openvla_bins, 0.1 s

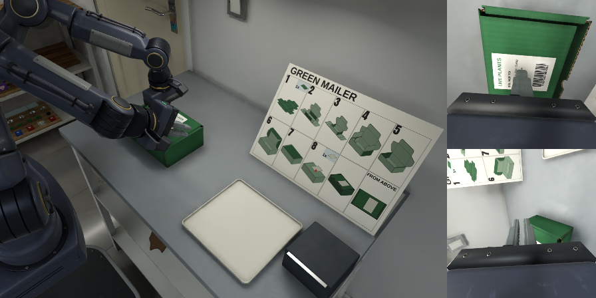R -103 -49 840, 55 7 83, -44 87 22, 8. L -180 -94 1019, -1 73 69, -70 48 -52, 0. Base. Camera 711, 1 -73 -68

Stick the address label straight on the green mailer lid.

128 128 128 128 128 128 21 127 128 129 128 128 128 1 128 128 128
